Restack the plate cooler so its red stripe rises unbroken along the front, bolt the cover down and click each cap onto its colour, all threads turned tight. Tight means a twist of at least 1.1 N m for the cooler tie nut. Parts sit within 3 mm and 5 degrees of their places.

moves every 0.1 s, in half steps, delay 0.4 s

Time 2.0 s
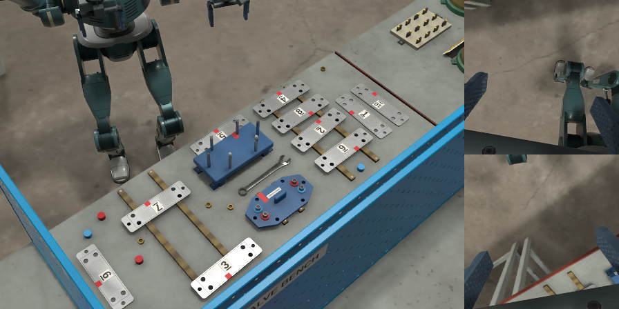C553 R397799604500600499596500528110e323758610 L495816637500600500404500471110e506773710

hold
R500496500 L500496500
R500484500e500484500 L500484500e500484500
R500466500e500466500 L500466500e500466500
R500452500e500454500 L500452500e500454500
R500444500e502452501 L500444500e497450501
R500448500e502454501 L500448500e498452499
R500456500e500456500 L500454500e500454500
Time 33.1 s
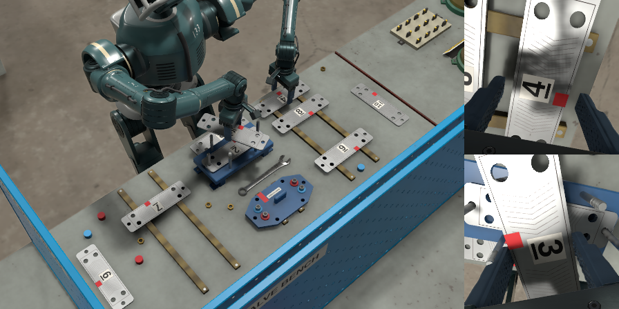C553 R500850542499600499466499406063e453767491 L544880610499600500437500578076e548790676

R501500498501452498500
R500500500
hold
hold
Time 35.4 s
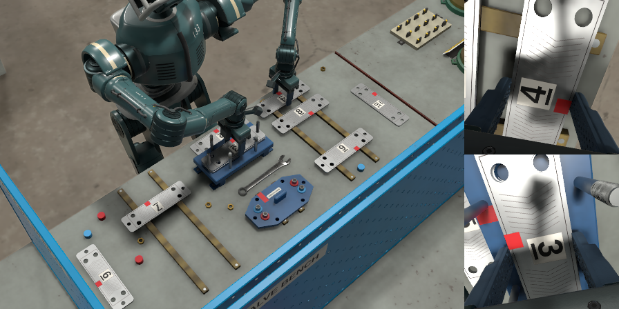C553 R501871542500600499563499423063e458783491 L544884610499600500437500577063e550791674

R502466501500502500500 L501464493
R500440500500510500500 L504436480
R497416497500520500500 L509414461
R485408487500528500500 L508406444
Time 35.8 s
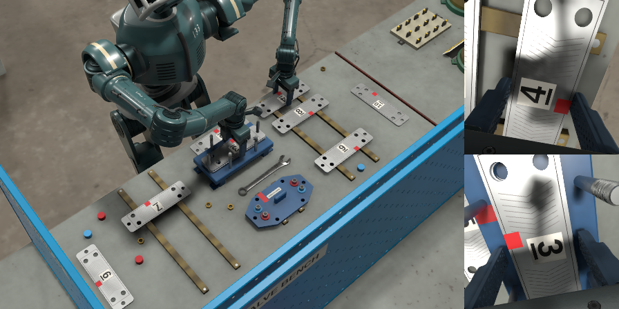C553 R501871542500600499563499423076e458783491 L544884610499600500437500577063e550791675

R468414470500532500500e445440475 L503408432
R445432454500534500500e426450464 L491412424500498500500
R430456441500534500500e411462459 L478418421
R422478434500534500500 L462430418e561496402
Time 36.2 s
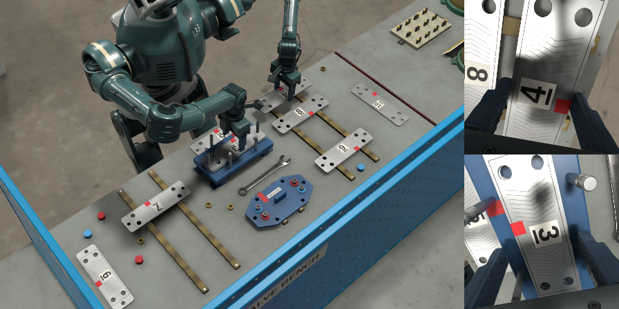C553 R500860542500600499558499418076e455777490 L545872606499600500437500577063e549790676

R419490432500534500500 L447442417e561488384
R416496432500534500500 L436456415e553486372
R416498432500534503500 L427472415500500500500
R419500432500532503500 L422484416e528488351
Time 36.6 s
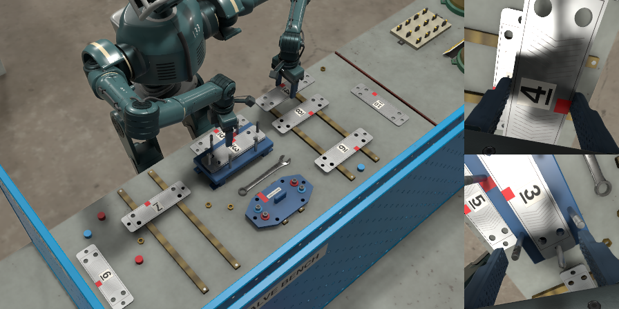C553 R491845533500600499537499407076e441767483 L544854591499600500436500577063e558792664

R419502432499532502500 L419492416e514484350
R418504433500532500500 L418498418
R418506433500534500500 L416502419
R420514433500534500500 L416510419500498500500
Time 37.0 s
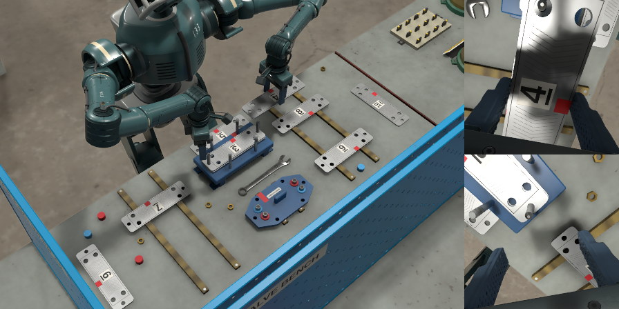C553 R473844519500600500513500401076e418765475 L531844574499600500436499577063e569790639

R424524436499532502500 L419518422
R437534447499528502500 L432528435
R459540468499522502500 L455540457
R482534485499516502500 L480538478
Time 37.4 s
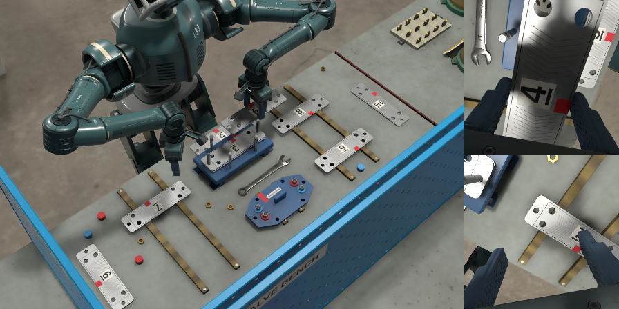C553 R456845505500600500489500401076e391770474 L514844557499600501436499577063e569788608

R494518495 L494520492
hold
hold
hold
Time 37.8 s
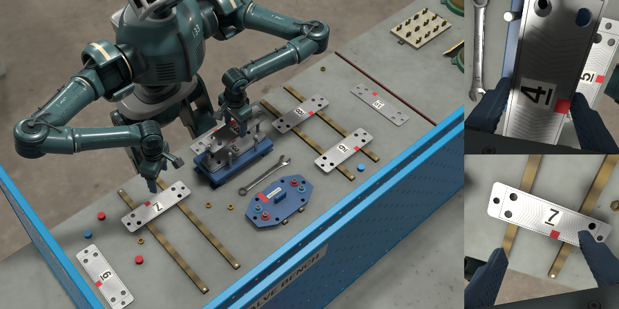C553 R443851494500600500469500405076e372779479 L500849543499600502435498576063e562791586

L503512503
L503526503e503510505
L502536501e502512501
Re500504500 L500540500
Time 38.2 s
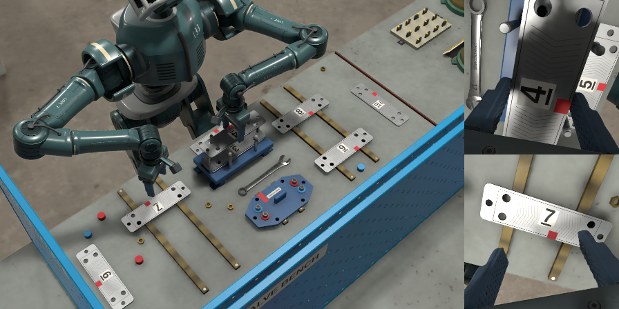C553 R442854494500600500466499406076e372780479 L499852542498600501435498576063e561793585

L500552500
L501558498
L502556501
L500536500
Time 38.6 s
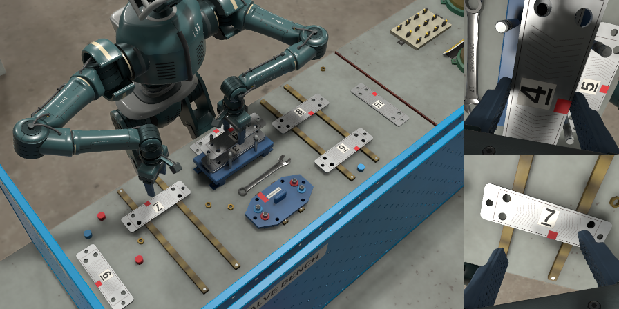C553 R443853494500600499466499406076e372780479 L499856543498600501435498576063e562794585

L499516502
hold
hold
hold
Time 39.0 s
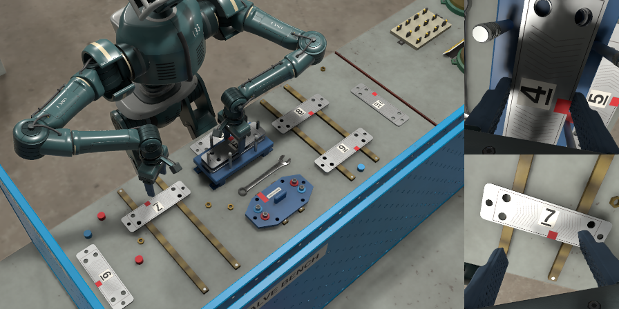C553 R442854494499600499466499406076e372780479 L500868543498600501435498576063e561800585

L502502501500500500513
hold
hold
hold
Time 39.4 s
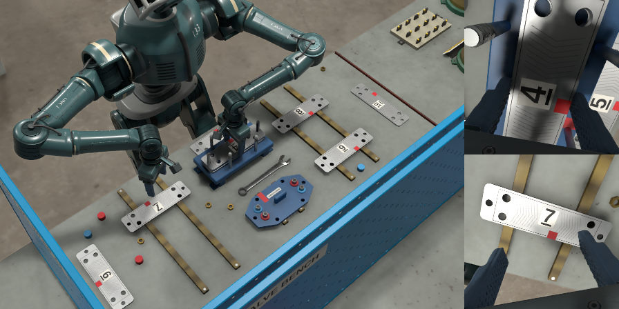C553 R442854494499600499466499406076e372780479 L499870543498600501435498576063e561801585

R503490503 L498488499
R506472508 L500468497500498500500
R518460523500492500500 L500444497500490500500
R532456545500482500500 L501426498500476500500
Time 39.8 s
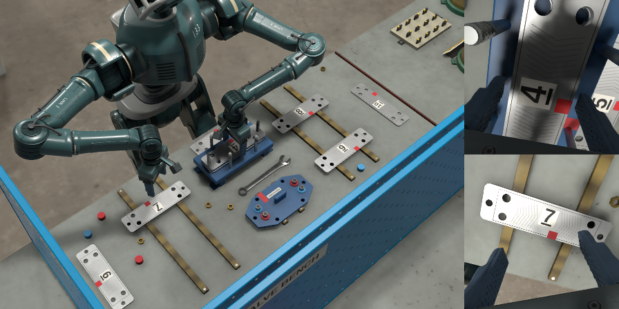C553 R442853494499600499466499406076e372780479 L500870543498600501435498576076e561801585

R545462564500476500500e574456481 L510420506500466500500
R553472576500474500500e593452479 L524424518500462500500
R553482583500472500500e608460484 L541440532500462500500
R550490587501472498500e611464492 L555460546500462500500
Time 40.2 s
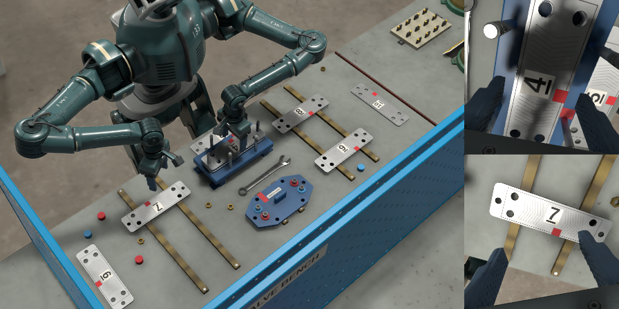C553 R445848497500600499470499405076e373778478 L499862543498600501432498573076e561798585

R549494588503472500500 L564482554500462500500
R549494588501472498500 L569494555500464500500
R547496590500472500500 L570502556500464500500
R545498590500472500500 L569506558500462500500
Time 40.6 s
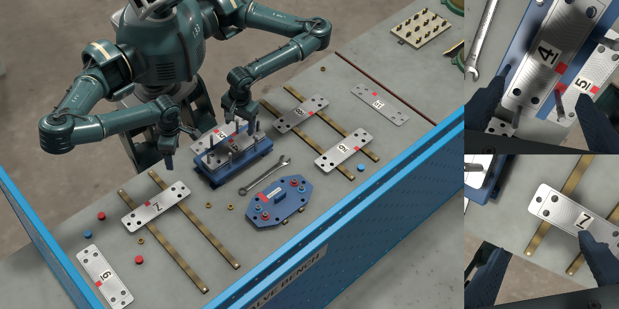C553 R456842513500600499489499401076e392769474 L506848547498600500415498552076e565791591

R543502589500474500500 L567510557500462500500
R540506589501474498500e610494543 L567510557501462498500
R540516589503472500500e610500553 L567512557503464500500
R538530585503472500500 L567512557502464501500
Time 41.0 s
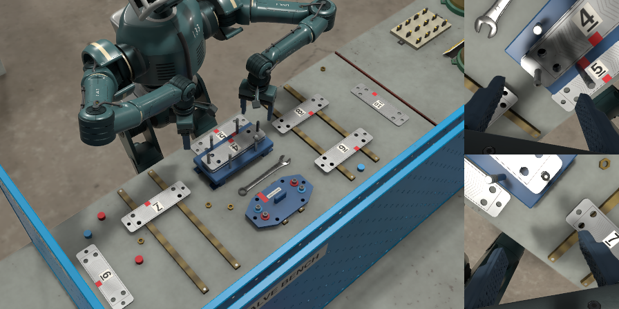C553 R466841531500600499509499400076e417763476 L520847559498600500404498528076e570790612

R536548578501472498500 L569514555500462500500
R530564567500472500500 L569514555501462498500
R527574554500472500500 L569516555501462498500
R526584543501474498500 L567520554500464500500
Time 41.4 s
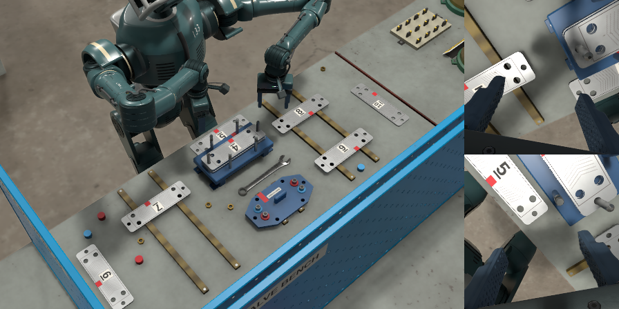C553 R474844550500600499528499404076e441762485 L534849570498600500400498501076e570791634

R524588531501474498500 L566526553500464500500
R520590520501474498500 L560534550500464500500
R518582510501476498500 L547540540501466498500
R513564500500480500500 L529542524501474498500
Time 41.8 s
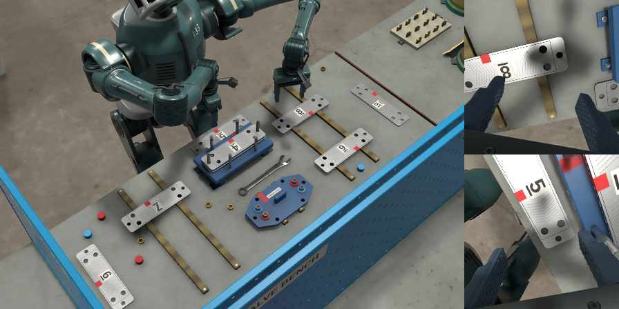C553 R481857563500600499547499411076e460770497 L548852582499600500404499474076e564792653

R507542498500488500500e506534505 L514534512500484500500
L505516504
R500504500
hold
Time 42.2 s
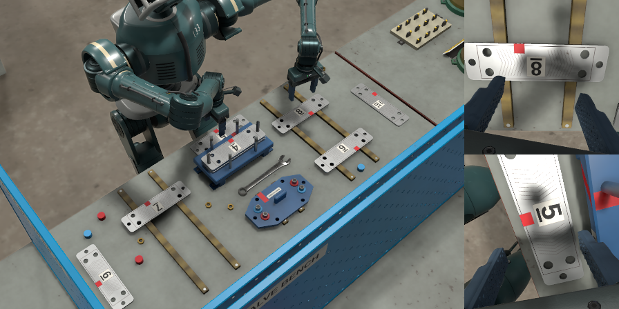C553 R485875567500600499562499421076e469782503 L560859591499600500413499451076e558792664

hold
R500500500500500500460 L500508497
R500502500500500500460 L498516499500498500500
R504510495498498499463 L500524500501488498500
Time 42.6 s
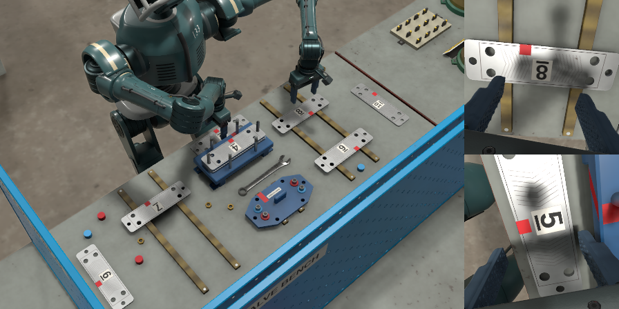C553 R485879566500600499564499423076e469786504 L561862592498600500415499447076e557793665

R509520492e496526492 L500528500501480498500
R508526494e492540488 L500532500500474500500e502502494
R504528495e493540489 L500532500500470500500e505502494
R500524500 L500530500498470499500e506502492
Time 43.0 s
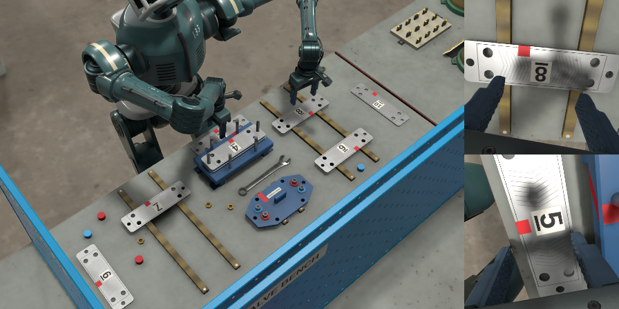C553 R485879566500600499564499423057e469786504 L560865592499600500416499446076e557793665

R499522502 L500530500498470499500e505502491
R496512505e498516499 L500528500500472500500
R494506508e497520497 L500528500500474500500
R492506509e495526496 L500522500500480500500
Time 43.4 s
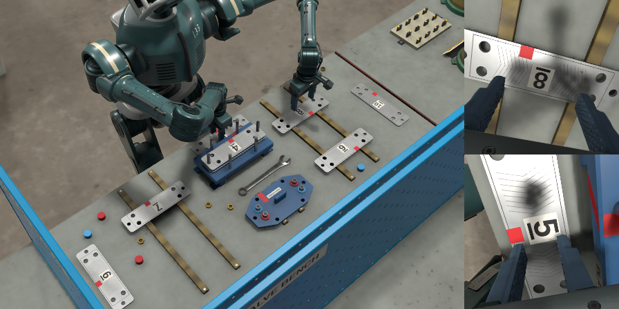C553 R487884565501600499565499424034e468793502 L560871592499600500428499430076e558794663

R491504508500500500500e494524495 L500516500500476500500
R493496505 L500510500500446500500
R497488503 L500506500500410500500
R502476501 L501504498498390499500
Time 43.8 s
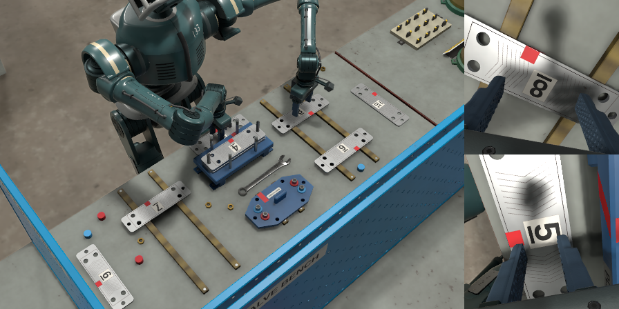C553 R486886566501600499565499424033e468796502 L560877592499600500443499418076e560794661

R500470500500500500540 L500504500500384500500
R498474499500500500540 L500504500500382500500
R500484500500500500540 L500504500500390500500
R500492500500500500533 L500502500501430498500
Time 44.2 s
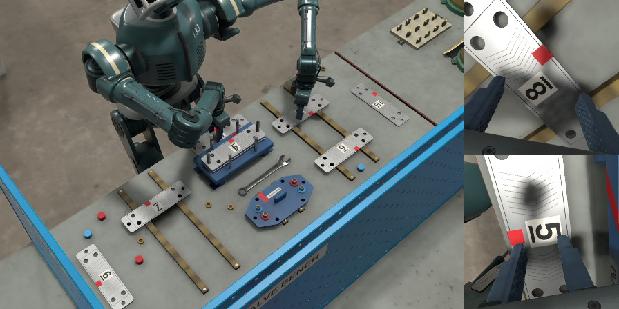C553 R485884567501600499565499424034e467799502 L560879592499600500486500401076e560795661

L500500500500472500500
hold
hold
hold
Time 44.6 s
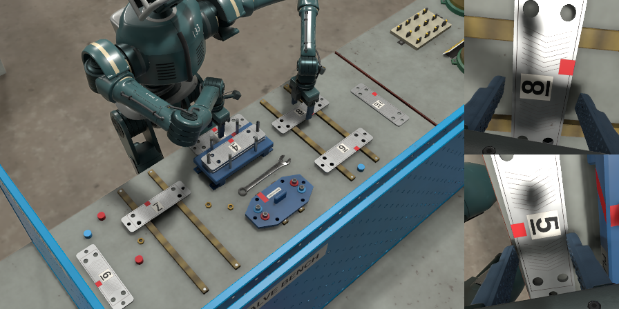C553 R485880567501600499565499424057e467796501 L561880592499600500560500420076e560796661

hold
R499516502500506500500
R496530502500510500500
R497536500
R500532500
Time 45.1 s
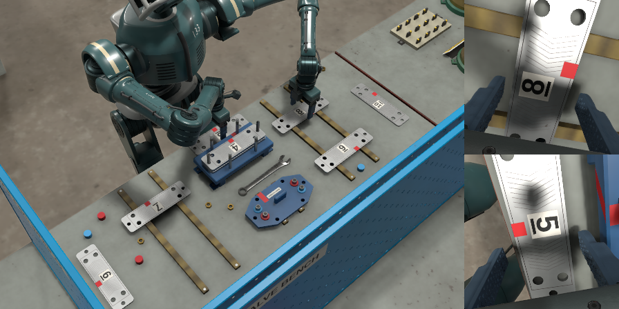C553 R485880567501600499565499424076e467795501 L561880592499600500564500423076e560796661

R500520500
hold
hold
R500500500500502500460
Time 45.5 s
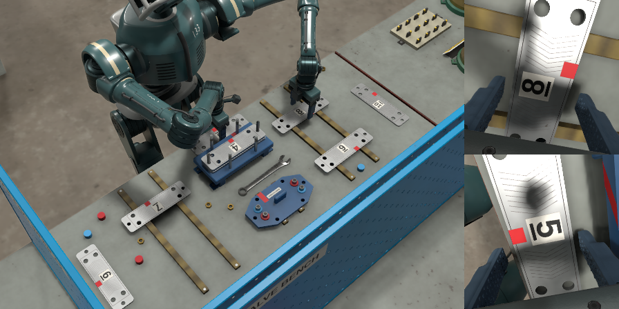C553 R484885567501600499561499421076e467799502 L561880592499600500564500423076e560796661

R500500500500502500460
R500500500500500500460
R500500500500500500460
R500500500500500500490
R500500500500500500490
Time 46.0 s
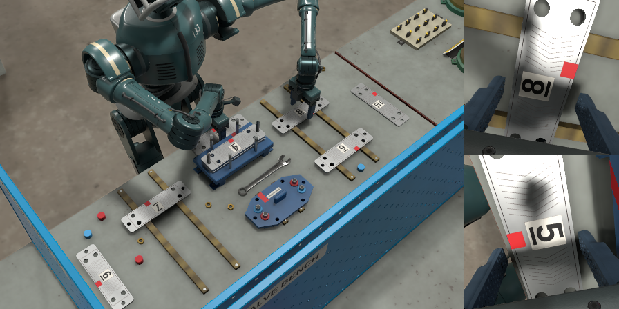C553 R484887567501600499561499421076e467800502 L561880592499600500564500423076e560796661

R500500500500500500490
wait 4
R500476500
R497448500
R497418500500498500500
R496398499
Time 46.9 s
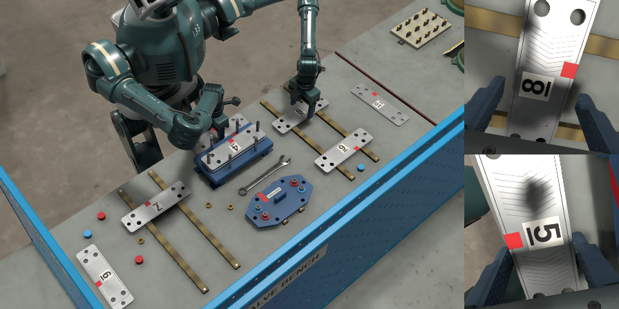C553 R484887567501600499561499421063e467801502 L561880592499600500564500423076e560796661

R498388493
R499388486500498500500
R506394471
R516404456
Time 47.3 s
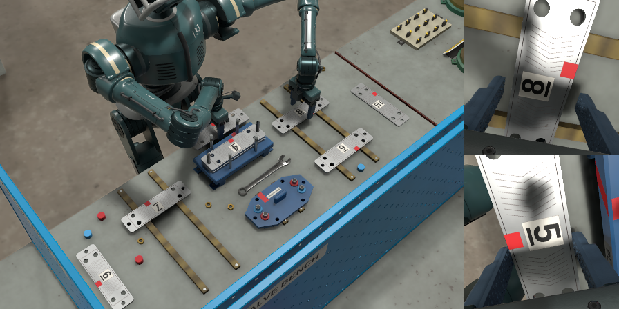C553 R484878567501600499561499421063e467795500 L561880592499600500564500423076e560796661

R531430435500498500500
R544458417e447478458
R550490406e451496462
R552514410500498500500e462512468
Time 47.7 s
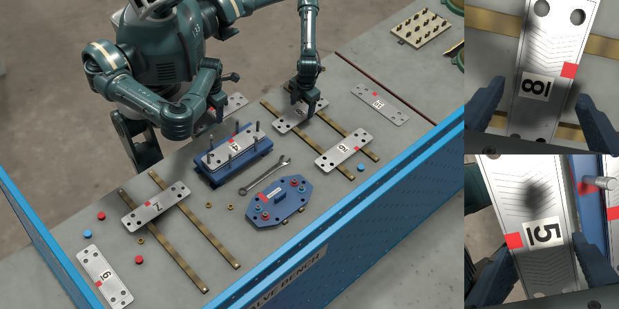C553 R484855564501600499562499422063e462782495 L561880592499600500564500423076e560796661

R538534436e478524479
R522542461e492526491
R507530485e498516496
Re502504501
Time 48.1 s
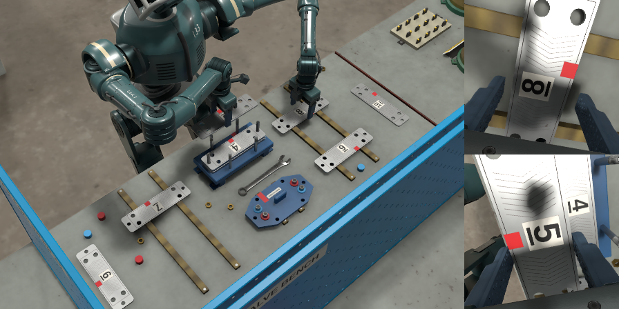C553 R492845548501600499563499422063e451777487 L561880592499600500564500423076e560796661

R500500500
hold
R502500501
R502512501
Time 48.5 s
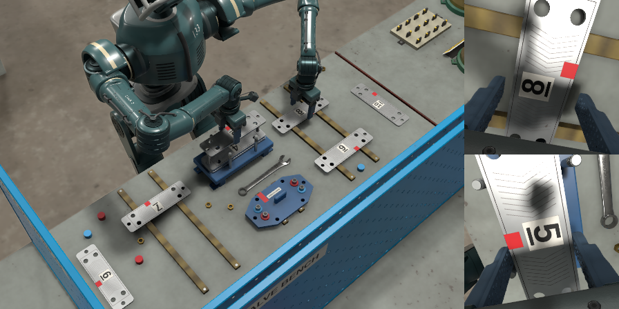C553 R497852539500600499564499423063e449781484 L561880592499600500564500423076e560795661

R502524501
R502532501
R502536501
R500548500
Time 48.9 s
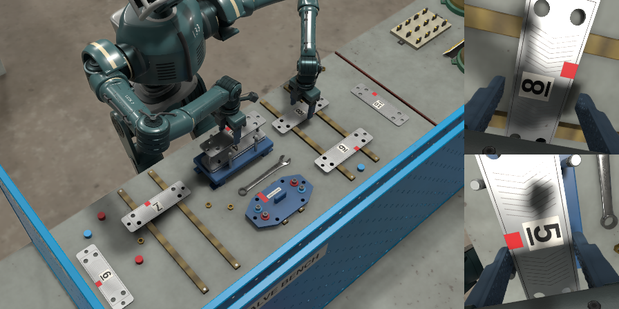C553 R497852539501600499564499423063e449781484 L561880592499600500564500423076e560796661

R500556500
R499548502
R499532502
R500514500
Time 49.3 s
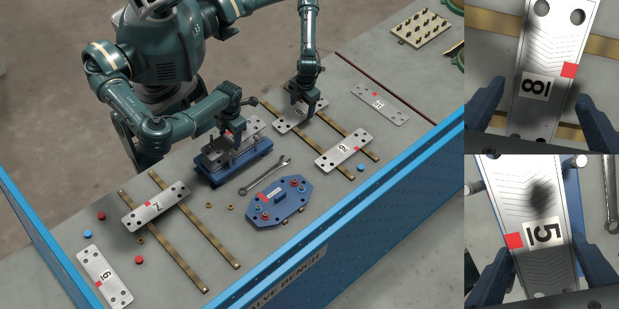C553 R498858539500600499564499423063e450785484 L561880592499600500564500423076e560796661

hold
hold
R500500500500500500513
hold
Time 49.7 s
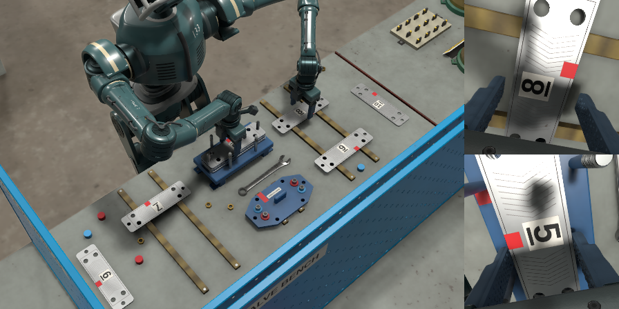C553 R497868539500600499564499423063e451791485 L561880592499600500564500423076e560796661

hold
hold
R502488501
R507464504500504500500
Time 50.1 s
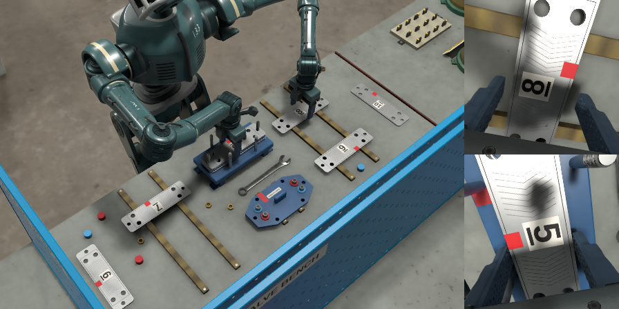C553 R498868539500600499564499423069e451791485 L561880592499600500564500423076e560796661

R512434502500510500500
R513410498500522500500
R495410475500530500500
R464432446500532500500
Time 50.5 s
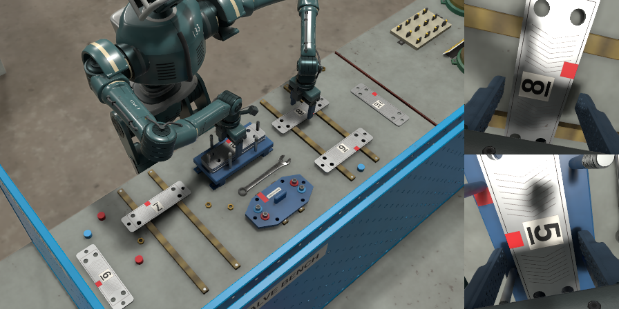C553 R498867539500600499564499423076e451791485 L561880592499600500564500423076e560796661

R437460423502532501500e408468454
R426484414502532501500 L498500499
R423500414499532502500
R422512413499532502500
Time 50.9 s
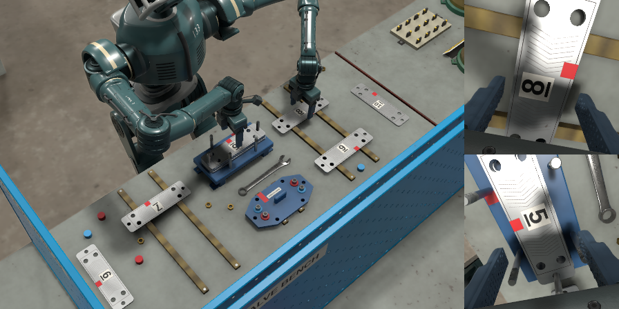C553 R498850536501600499550499413076e449782484 L561880592499600500564500423076e560796661

R423518414499532502500
R422522416500532500500
R423526417500532500500
R423528417500532500500
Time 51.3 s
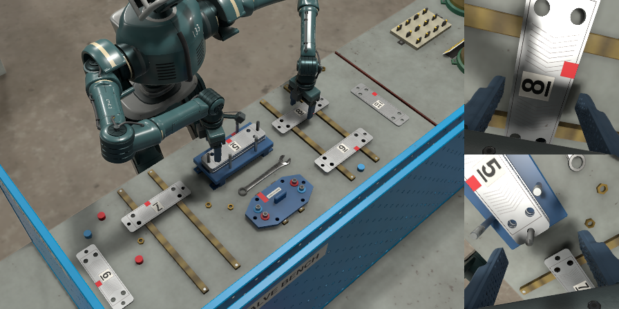C553 R483847519500600499529499404076e428778474 L561880592499600500564500423076e560796661

R425528418499532502500e390514512
R423526417499532502500e397514520
R425524416499532502500e400514526
R423526414500532500500e410516532
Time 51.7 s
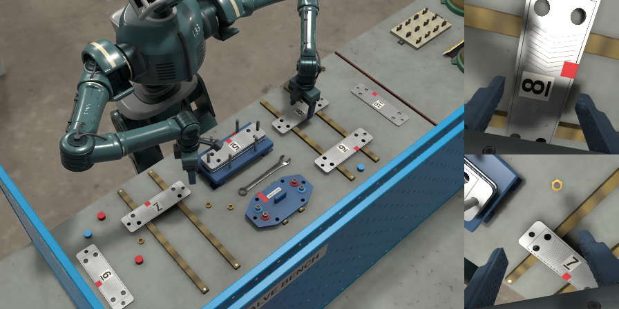C553 R467852501501600500506500400076e402782471 L560880592499600500564500423076e560796661

R423528417500532500500
R425524416499532502500
R423522414499532502500
R423524414500532500500
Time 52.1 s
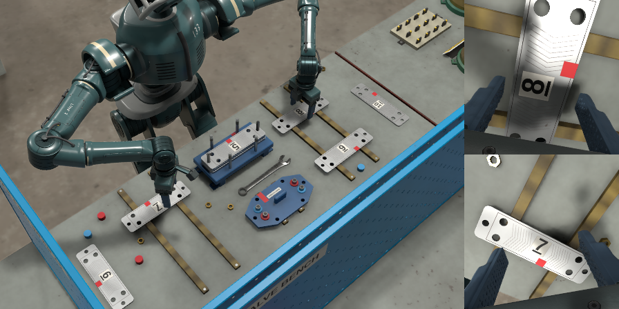C553 R450857484500600500483500402076e380785475 L560880592499600500564500423076e560795661

R423526414500534500500
R425526416499534502500
R425528416499532502500
R425530416499532502500
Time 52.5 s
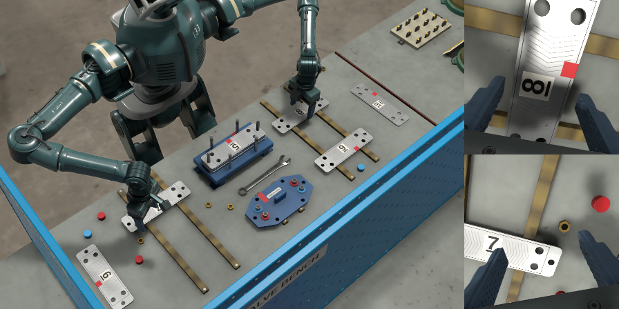C553 R434862467500600500460500408076e365789482 L561880592499600500564500423076e560796661

R428538421500532500500
R431546424500532500500e505502494
R444554440499528502500e515502489
R464556459497522500500e517502486
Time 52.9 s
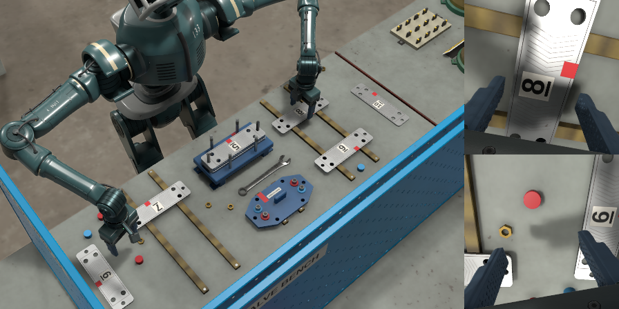C553 R418868449500600500440500420076e358791487 L561880592499600500564500423076e560796661

R484544481497514500500e515504489
R495520493e507502495
R500504500500502500500e503504500
R500500500
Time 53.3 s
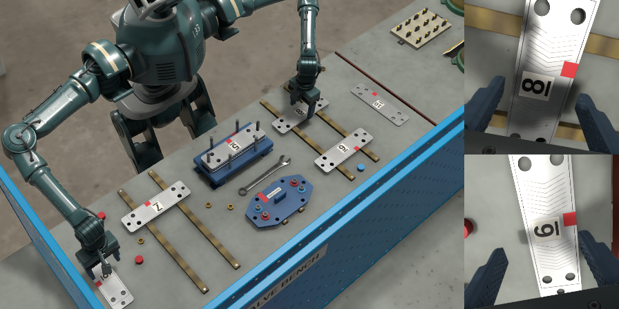C553 R405878435500600500424500435076e359792486 L560880592499600500564500423076e560796661

hold
hold
R501510498
R501518498
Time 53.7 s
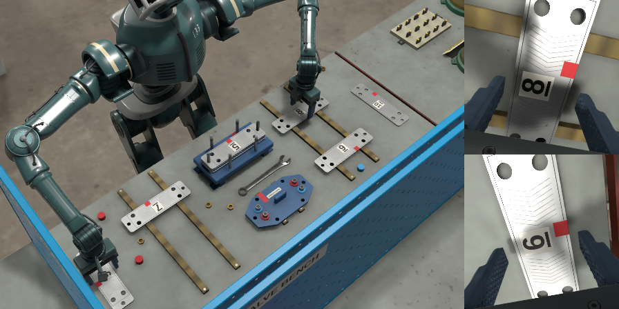C553 R404882434500600500421500438076e361793484 L561880592499600500564500423076e560796661

R501522498
R502520501
R502512501
R500504500
